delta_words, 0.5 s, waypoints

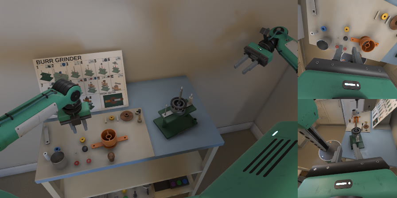R 415 537 728, -75 48 -46, -52 -1 85, 36. L -260 689 503, 0 100 1, 93 0 36, 32. Base. Camera 841, 2 71 70, 100 -3 0

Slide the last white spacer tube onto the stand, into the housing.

R right 0 L left 153 down 67 near 60 tipaway 0 B500500500
